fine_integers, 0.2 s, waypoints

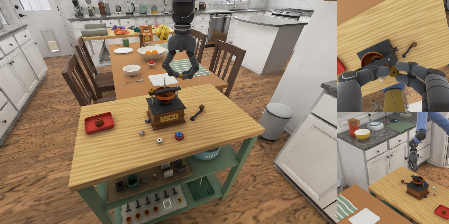R 769 -87 227, -1 -1 -100, -18 -98 1, 12, tips 0 -18 158, 15 15 159, -15 17 160. Base. Head -3 38. Camera 142 -7 526, 79 -3 -62, -4 -100 0
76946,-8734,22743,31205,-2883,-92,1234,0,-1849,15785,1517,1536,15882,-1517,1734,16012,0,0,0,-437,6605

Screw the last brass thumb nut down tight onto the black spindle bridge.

77897,-7793,22714,31374,-776,-107,0,0,-1143,15454,1517,1112,15669,-1517,904,15610,0,10,2,-412,6607
